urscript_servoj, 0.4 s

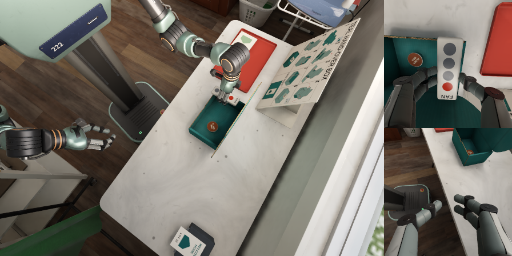R joints -6 38 138 68 -92 42, 365 -171 214, 17 56 -81, 98 -9 15, 22, tips 0 -21 146, 12 19 146, -12 19 146. L joints 28 9 91 9 -114 -79, 553 289 132, 7 -1 -100, -19 98 -2, 36, tips 0 27 145, 12 -26 146, -12 -26 146. Torso joints 702. Base. Camera 716 -44 853, -22 17 -96, 70 71 -4
servoj([-0.0962, 0.6672, 2.4149, 1.1934, -1.6068, 0.7364]) # right
rq_move(210) # right
set_thumb([0.000, -0.021, 0.146]) # right
set_index([0.012, 0.019, 0.146]) # right
set_middle([-0.012, 0.019, 0.146]) # right
servoj([0.4804, 0.1531, 1.5810, 0.1621, -1.9893, -1.3784]) # left
rq_move(182) # left
set_thumb([0.000, 0.027, 0.145]) # left
set_index([0.012, -0.026, 0.146]) # left
set_middle([-0.012, -0.026, 0.146]) # left
set_torso([0.702])
set_base([0.000, 0.000, 0.0000])

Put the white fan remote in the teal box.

servoj([-0.0987, 0.6703, 2.4174, 1.1949, -1.6028, 0.7376]) # right
rq_move(209) # right
set_thumb([0.000, -0.021, 0.145]) # right
servoj([0.5957, 0.0066, 1.3521, 0.0074, -1.9417, -1.3919]) # left
rq_move(211) # left
set_thumb([0.000, 0.006, 0.138]) # left
set_index([0.012, -0.009, 0.141]) # left
set_middle([-0.012, -0.009, 0.141]) # left
set_base([0.000, 0.000, -0.0001])
